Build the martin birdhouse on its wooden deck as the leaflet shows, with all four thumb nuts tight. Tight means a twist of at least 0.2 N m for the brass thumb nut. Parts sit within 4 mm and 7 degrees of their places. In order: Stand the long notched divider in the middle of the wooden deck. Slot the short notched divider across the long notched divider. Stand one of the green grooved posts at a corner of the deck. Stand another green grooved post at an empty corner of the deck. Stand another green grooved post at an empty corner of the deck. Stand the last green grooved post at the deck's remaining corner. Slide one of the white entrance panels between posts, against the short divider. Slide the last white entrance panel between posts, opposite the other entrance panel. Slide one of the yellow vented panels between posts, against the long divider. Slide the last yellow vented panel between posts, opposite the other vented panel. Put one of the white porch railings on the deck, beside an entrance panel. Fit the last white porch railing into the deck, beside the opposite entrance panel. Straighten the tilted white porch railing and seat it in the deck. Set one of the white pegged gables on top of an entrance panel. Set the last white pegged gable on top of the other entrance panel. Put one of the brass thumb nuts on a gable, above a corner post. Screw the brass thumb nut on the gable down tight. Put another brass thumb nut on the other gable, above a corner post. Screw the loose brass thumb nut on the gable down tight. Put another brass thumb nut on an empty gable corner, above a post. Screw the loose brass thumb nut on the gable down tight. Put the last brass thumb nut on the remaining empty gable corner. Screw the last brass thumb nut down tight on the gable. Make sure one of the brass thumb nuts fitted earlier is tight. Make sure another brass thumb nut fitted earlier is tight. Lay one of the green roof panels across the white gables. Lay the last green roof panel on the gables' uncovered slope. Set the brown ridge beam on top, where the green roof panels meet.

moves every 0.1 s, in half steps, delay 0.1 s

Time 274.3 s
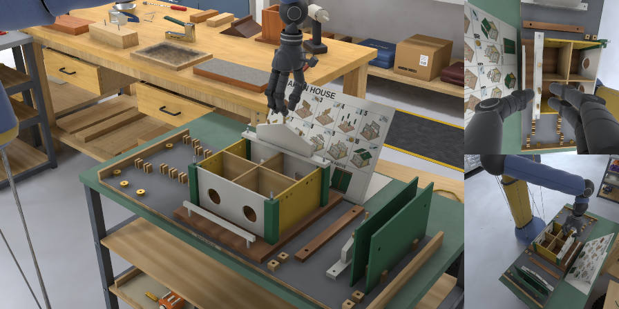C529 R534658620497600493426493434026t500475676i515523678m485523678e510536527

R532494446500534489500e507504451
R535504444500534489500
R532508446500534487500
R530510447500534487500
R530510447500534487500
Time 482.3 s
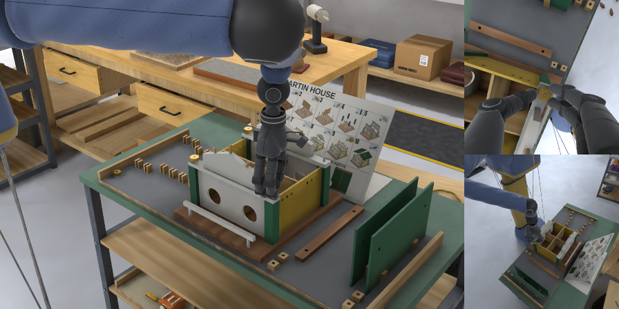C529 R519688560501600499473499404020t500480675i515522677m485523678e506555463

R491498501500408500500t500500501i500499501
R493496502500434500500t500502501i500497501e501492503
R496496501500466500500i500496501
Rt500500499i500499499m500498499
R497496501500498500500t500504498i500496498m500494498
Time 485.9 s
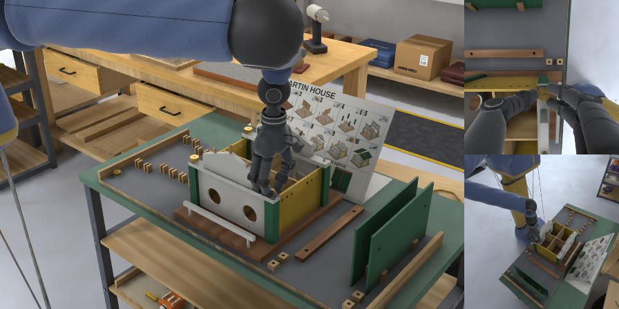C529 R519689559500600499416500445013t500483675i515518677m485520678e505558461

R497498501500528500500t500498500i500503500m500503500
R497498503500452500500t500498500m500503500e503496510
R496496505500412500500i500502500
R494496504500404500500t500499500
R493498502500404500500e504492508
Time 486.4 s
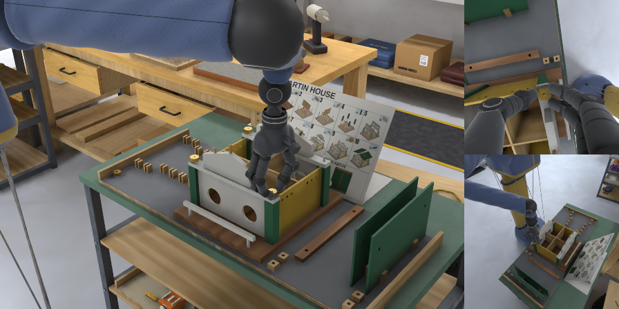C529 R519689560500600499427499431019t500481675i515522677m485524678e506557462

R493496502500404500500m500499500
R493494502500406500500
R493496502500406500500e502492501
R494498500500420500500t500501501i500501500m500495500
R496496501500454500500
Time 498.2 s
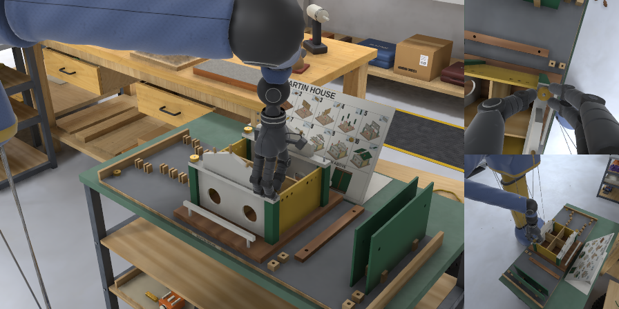C529 R519689560500600499460499408019t500480675i515522677m485522678e506556463

R492496499501432498500t500502501i500498501m500501500
R496498501500470500500i500502501e500496500
R496498501500494500500i500503501
Rt500502499i500497499m500497499
Rt500510496i500489497m500490497
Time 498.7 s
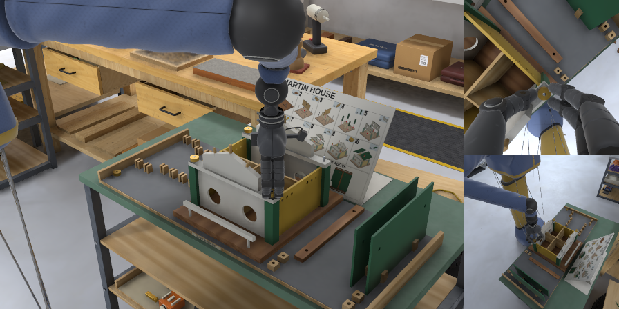C529 R518689560501600499499499400019t500481676i515523678m485523678e506555464

Rt500512494i500488496m500488496
R498496499500508500500t500512495i500489497
R500496500500524500500t500515494i500487496m500490497
R500498500500534500500t500518492i500485495m500487496
R498498499500536500500t500519491i500485494m500486495
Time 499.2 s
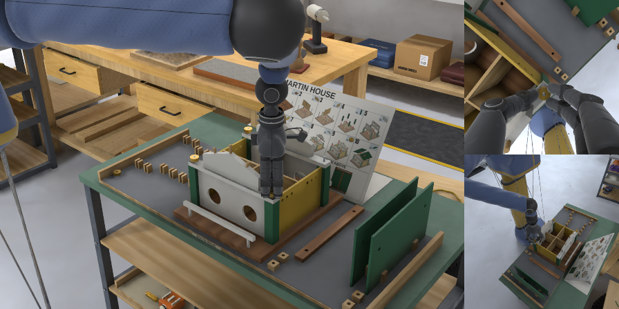C529 R518689560501600499487499401012t500484675i515519677m485519677e506556463

R498500499500536500500t500519491i500484494m500483494
R498502499500538500500t500517492m500483493e502502501
R498504499500538500500t500510496m500486495
R497504501498538499500i500486495m500486495
R498504499498538499500t500512495m500485495
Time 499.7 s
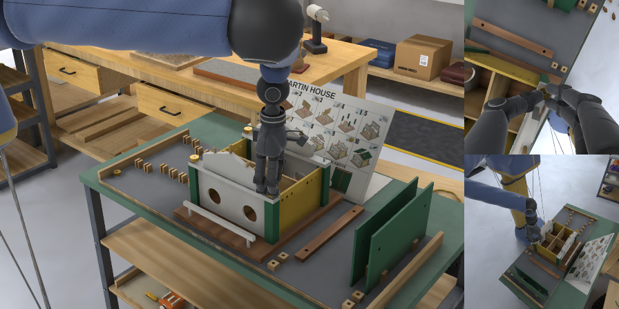C529 R519688560501600500454500411001t500492671i515516676m485517676e506556463

R498504499500538500500t500512494i500485494m500485494
R498504499500530500500
Rt500514493i500484493m500484493
hold
Rt500515492i500483493m500483493
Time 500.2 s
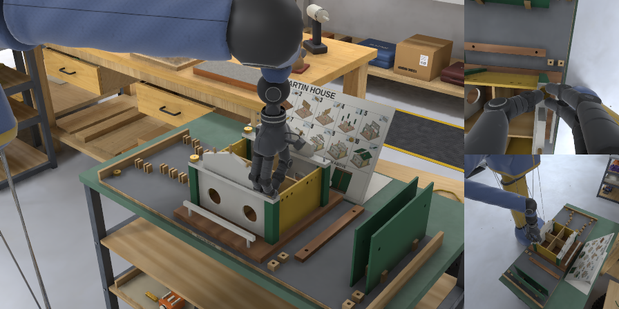C529 R519688560501600499434500425001t500492672i515516677m485516677e505557462

hold
Rt500513493i500484493m500484493
Rt500501499i500493497m500493497
Rt500488503i500503500m500503500
Rt500483505i500507502m500507502
R497504501500502500500t500481506i500509502m500508502
Rt500480506i500508502m500507502
Rt500491502m500505501
Rt500499500i500501500m500501500
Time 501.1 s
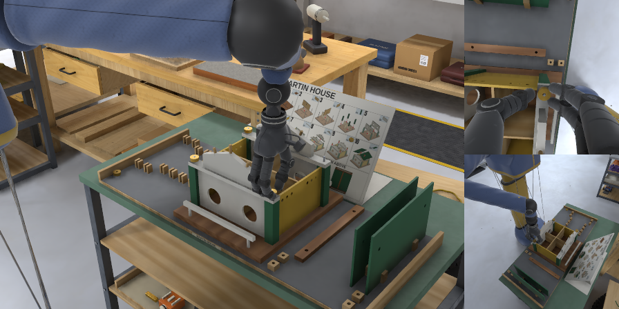C529 R519689560500600499434500425029t500472677i515524678m485524678e506558462

R496494501500478500500t500504500i500499500m500499500
R495494502500440500500e504490508
R493496502500416500500
R490496503500408500500
R489498500500430500500t500507500i500495500m500494500
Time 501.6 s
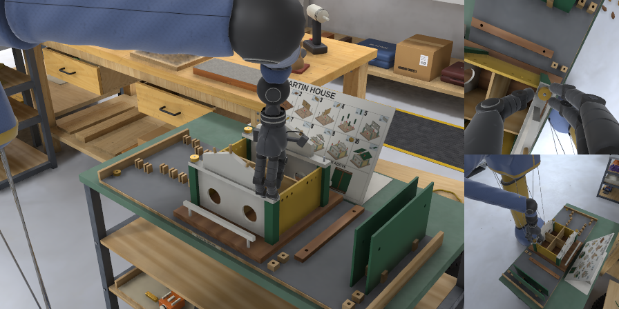C529 R518689560500600499475499403026t500475677i515524678m485524678e506556463

R494498500501468498500
Rt500507500i500499500m500494500
R497496501500500500500t500507499m500494499
Rt500507497i500494498m500495498
R497498501t500518491i500483494m500487494
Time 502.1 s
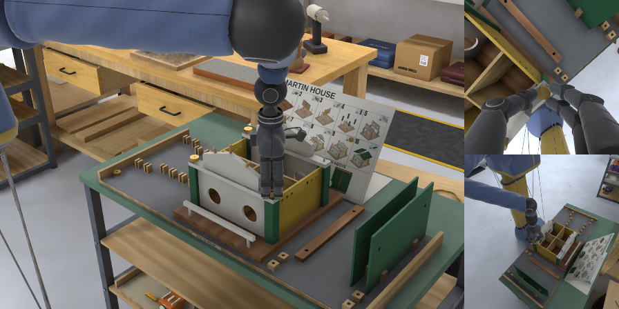C529 R518689560501600499499499400016t500482678i515523679m485519679e506555463

Rt500523488i500478492m500481492
Rm500482493
R498496499500508500500t500524488i500477491m500481492
R498496499500522500500t500526486i500475489m500480491
R500498500500534500500t500529484i500473488m500478490
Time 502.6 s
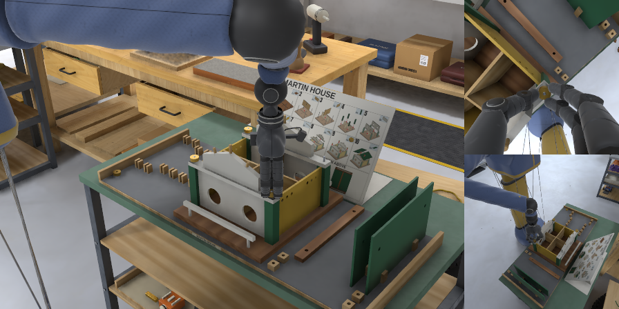C529 R518689560501600499494499400011t500484676i515521678m485516677e506556463

R500498500500538500500t500527486i500475490m500481492e501502503
R500498500500536500500t500527485i500475489
R500498500500536500500t500528485i500474489m500479491
R500500500498538499500
R501502498498538499500i500474489m500478490
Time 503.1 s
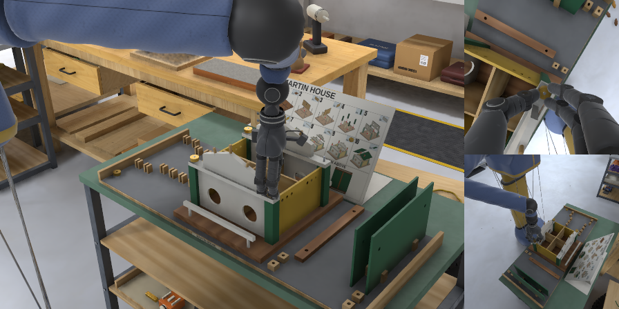C529 R518688560500600499460499408003t500491673i515519677m485515677e506556463

R500506500500538500500t500519490i500479491m500480491
R500506500500538500500
R500506500498530499500t500520489i500478490m500479490
R500506500498516499500
hold
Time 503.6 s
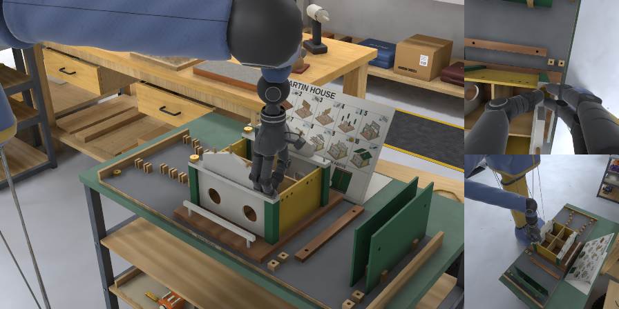C529 R518688560500600499435499424000t500493672i515517677m485514677e506558463

hold
Rt500519489
Rt500511494i500484494m500486494
Rt500495501i500496498m500499498
Rt500484504i500505501m500508501
Rt500481505i500506501m500509501
Rt500479506i500507501m500510502
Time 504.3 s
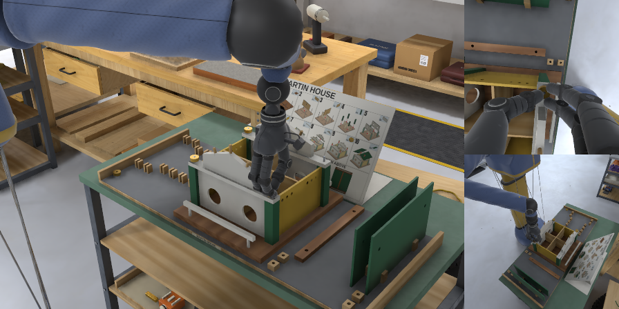C529 R519688560500600499434499425005t500491671i515519677m485518677e506558463

Rt500478506i500506501
Rt500493502i500503501m500502501
R496494501501494498500t500502500i500500501m500499500
R494492500501460498500i500498500e501492503
R493492502500426500500t500504499e501488504
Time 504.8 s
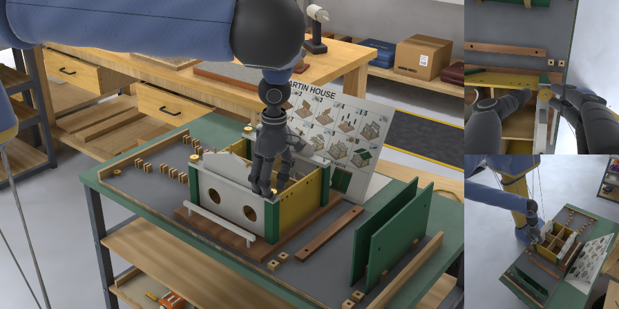C529 R519689560501600499439499421030t500472677i515525679m485524678e506557463

R491494501500412500500e501490504
R489496500500414500500t500505500i500495500m500495500e501492504
R491498501500446500500t500505500i500494500
Rt500505500i500498500m500495500
Rt500505500i500500499m500494500
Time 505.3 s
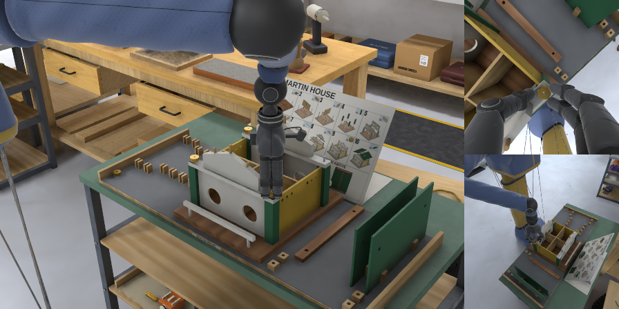C529 R518689560501600499499499400020t500478677i515522679m485520678e506555464

Rt500505500i500500499m500494500
Rt500505500m500499500
Rt500501500i500498500m500498499
Rt500511495i500489496m500489495
Rt500522489i500480493m500479491
Rt500527485i500476490m500475489
R497498501500502500500t500521489i500481493m500481492
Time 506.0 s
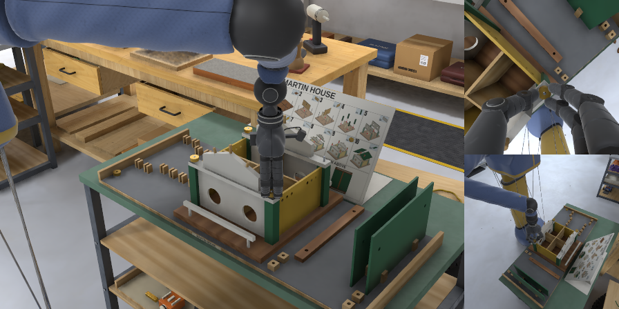C529 R517689560501600499498499400011t500485675i515521678m485515678e506555464

R498498499500516500500t500519491m500483493
R500498500500530500500t500522489i500479492m500481492
R500500500500536500500t500525487i500477491m500478490
R500500500500538500500t500527485i500475489m500475488
R500502500500538500500
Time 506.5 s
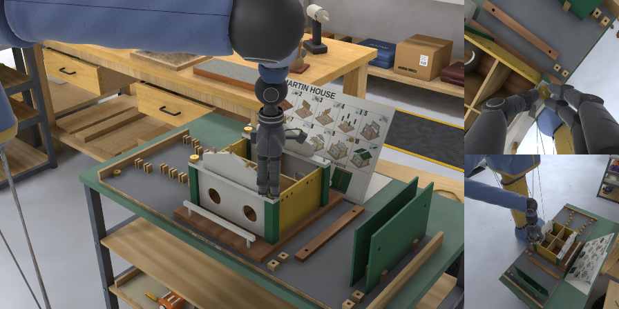C529 R518688560501600499474499404001t500492672i515519677m485512677e506556463

R502506501500538500500t500518490i500478491m500480491
R504506501500538500500t500518490
R504506501498538499500e501502503
R502508501498540499500t500520489i500478491m500480490
R502508501501538498500
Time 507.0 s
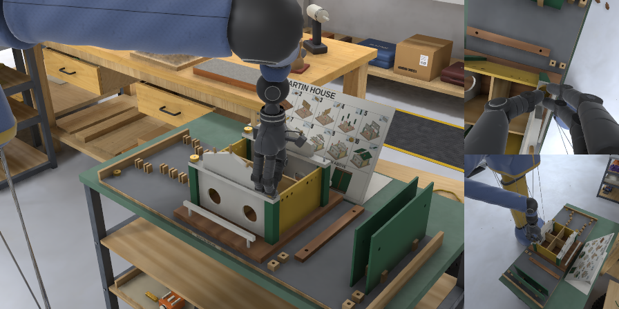C529 R518688560500600498442499418000t500493672i515518677m485512677e506557464

R502508501501524498500
hold
R500508500
hold
Rt500519489
Rt500511494i500484494m500486493
Rt500495502i500496499m500499499
Rt500484505i500504501m500509501
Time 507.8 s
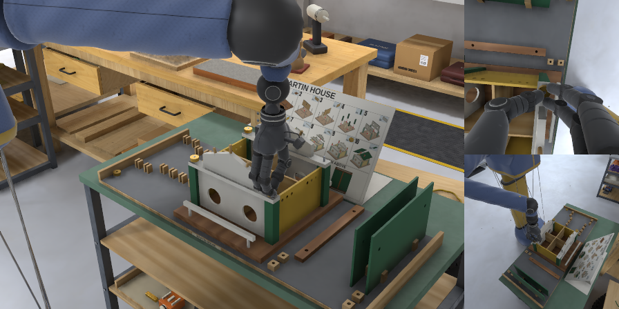C529 R518688560500600498435499424000t500493672i515518677m485513677e506557464

Rt500481505i500505501m500511501
Rt500478506i500506502m500512502
Rt500482504i500506501m500509501
Rt500496501i500503501m500506501
R494494500500494500500t500503499m500501500
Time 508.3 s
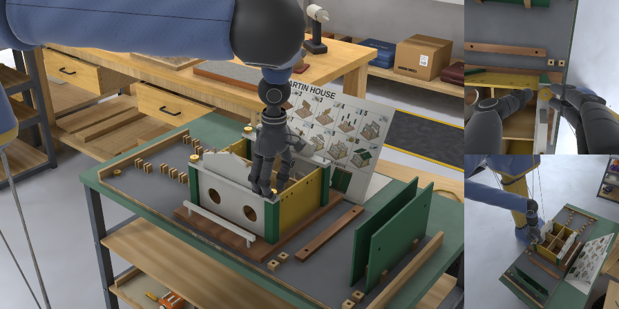C529 R519689561500600499434499425033t500470677i515525678m485526678e506558464

R494492498500460500500t500505499i500499500m500497500
R494492498502426501500i500498500e501490496
R494494500502412501500e500488500
R495494502500414500500
R496498501500446500500
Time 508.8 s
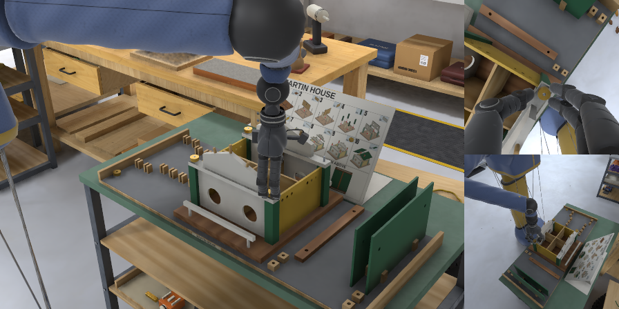C529 R518688560501600499491499400026t500475676i515524678m485524678e506555464

hold
hold
hold
R496500501
R493502502t500504500i500495500m500495500
R494502500i500494500
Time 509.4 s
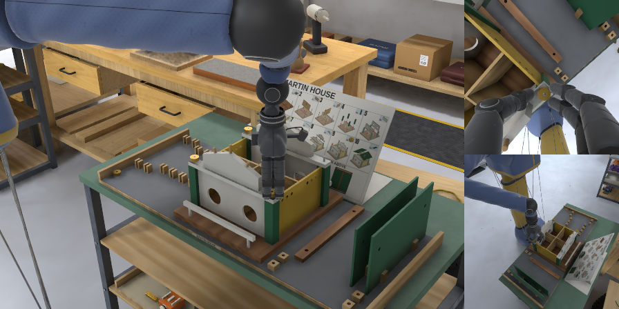C529 R518689560500600499499499400025t500475676i515524678m485523678e506555464

Rt500504501i500499500m500495500
R497498501t500504500m500494499
Rt500505500m500499500
Rt500503500
Rt500507497i500492498m500493498
Rt500516492i500484494m500484494
Rt500522489i500479492m500479492
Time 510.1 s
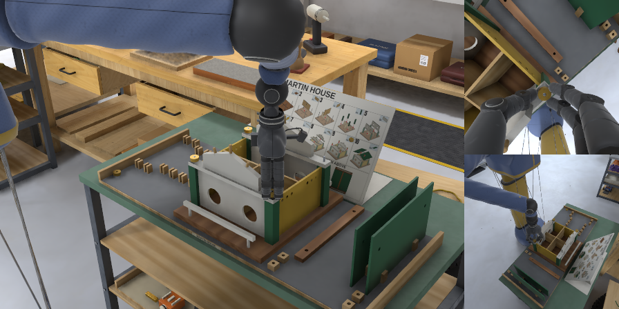C529 R518689560501600499498499400016t500481677i515521678m485519678e506556464

Rt500525488i500479492m500479491
R496496501500502500500t500526487m500478491
R496496501500512500500
R497496501498524499500
R497496501498530499500
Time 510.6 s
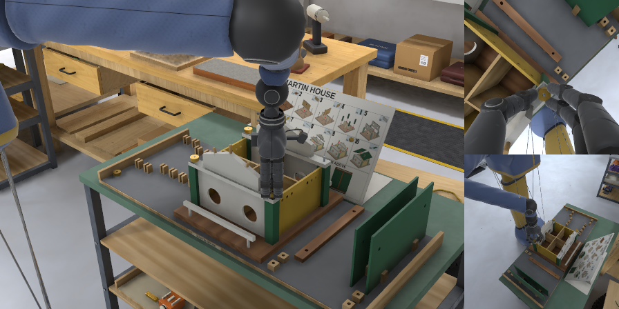C529 R518690560501600499488500401012t500483676i515518677m485518678e506556463

R497496503500532500500
R499496502500534500500
R499496502500534500500e501500503
R499496502500534500500
R499496502500534500500
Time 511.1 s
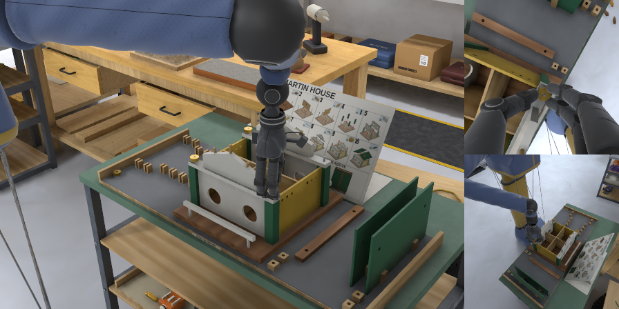C529 R519690560501600499459499409012t500483675i515518677m485518678e506556464

R497494501500536500500
R497494501501534498500t500523489i500484493m500477490
R495494502501520498500
Ri500486494m500474489
R495496502
